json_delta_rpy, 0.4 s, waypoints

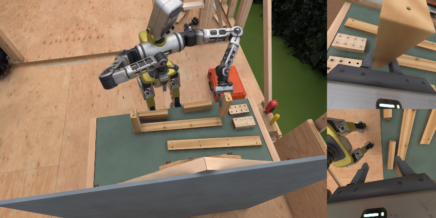R 283 -82 302, 0 0 -100, 99 -11 0, 78. L 503 249 162, 74 -25 -62, -32 -95 0, 38. Base. Camera 1036 -355 1317, -49 17 -85, 39 92 -4

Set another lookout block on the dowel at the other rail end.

{"right": {"position": {"x": 0.1, "y": -0.3, "z": -0.1}}, "left": {"position": {"x": 21.5, "y": -38.1, "z": -2.2}, "rotation": {"roll": -0.3, "pitch": -0.4, "yaw": -0.5}, "grip": 0.20}}
